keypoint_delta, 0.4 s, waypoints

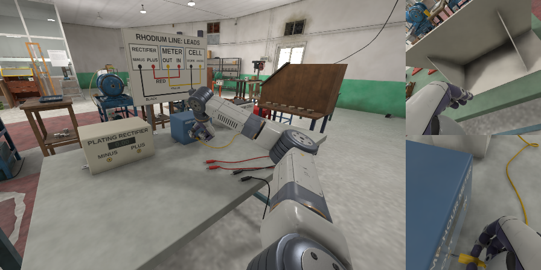R -31 304 659, -52 84 17, 77 38 51, 1, tips 18 35 106, 19 57 108, 7 44 64, -10 42 57, -21 41 52. L -494 159 -228, 0 100 0, 82 0 -57, 96, tips 15 12 123, 21 -106 124, 4 -106 125, -13 -107 122, -28 -104 102. Head -55 23. Camera 335, 0 39 92, 100 0 0

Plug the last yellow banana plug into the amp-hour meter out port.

R496500505503502504496499499t501503499i500497498m500500500r500500500l500500500 L500500500
